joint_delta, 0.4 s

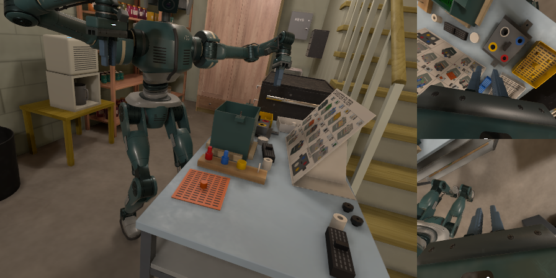R joints 134 73 -106 120 -65 106 20, 335 -315 316, 0 0 -100, 49 -87 0, 18. L joints 95 96 -75 111 -76 94 -103, 355 445 260, 21 -19 -96, -84 48 -27, 23. Torso joints 342. Base. Camera 1156 -493 433, -75 54 -39, 54 83 13

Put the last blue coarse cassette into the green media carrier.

R500499500499500500500500 L500500500500500499500500 B499516462
